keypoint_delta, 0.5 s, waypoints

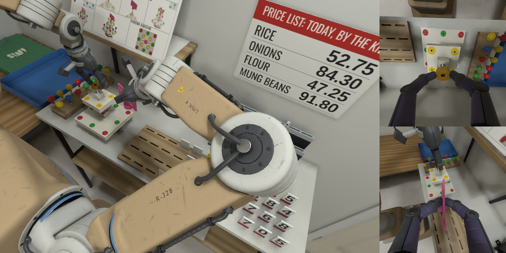R -139 455 471, -47 72 51, 74 0 68, 0, tips 0 -7 145, 0 8 146. L -282 530 592, 7 99 15, -91 0 42, 24, tips 0 21 146, 0 -19 146. Base. Camera 1617, 9 77 63, 99 -12 0

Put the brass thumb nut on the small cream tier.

R500500499498500498505500504t500511495i500483491 L499512499514500495488500507t500487495i500519493 B500500500
